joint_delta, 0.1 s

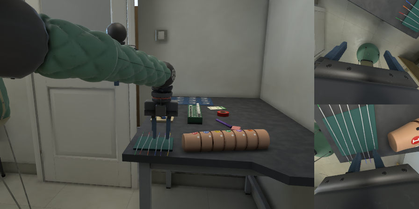R joints 94 37 -102 100 -89 80 -18, 789 -115 835, -1 0 -100, 99 -15 -1, 34. L joints 92 52 -81 125 96 -98 74, 617 179 989, 0 0 -100, 0 -100 0, 110. Torso joints 567. Camera 729 -881 1112, 6 98 -21, 100 -6 0

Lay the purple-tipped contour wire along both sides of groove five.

R493496498496491494515500 L500501500500500500500500
